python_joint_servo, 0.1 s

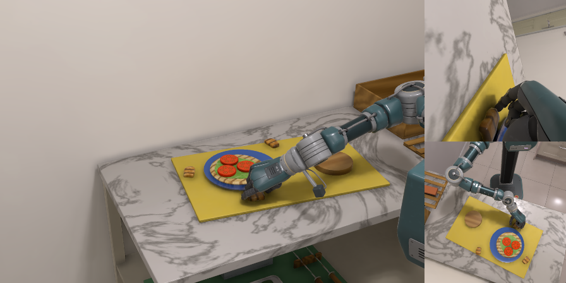R joints 83 41 -100 111 35 -46 14, 575 -19 23, 54 -20 -82, 37 93 1, 40, tips 12 10 124, 14 84 125, 7 44 71, -9 40 63, -21 39 56. Torso joints 655. Base. Camera -252 973 920, 62 -61 -49, -71 -70 -1
arm.servo_j([1.453, 0.708, -1.753, 1.946, 0.618, -0.804, 0.250])
arm.gripper.move(0.040)
arm.move_thumb(0.012, 0.010, 0.124)
arm.move_index(0.014, 0.084, 0.125)
arm.move_middle(0.007, 0.044, 0.071)
arm.move_ring(-0.009, 0.040, 0.063)
arm.move_little(-0.021, 0.039, 0.056)
torso.move(0.655)
base.move(0.000, 0.000, 0.000)

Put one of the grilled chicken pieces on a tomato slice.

arm.servo_j([1.458, 0.712, -1.754, 1.948, 0.629, -0.805, 0.244])
arm.gripper.move(0.029)
arm.move_thumb(0.015, 0.018, 0.124)
arm.move_index(0.016, 0.076, 0.125)
arm.move_middle(0.007, 0.044, 0.069)
arm.move_ring(-0.009, 0.040, 0.060)
arm.move_little(-0.020, 0.040, 0.054)
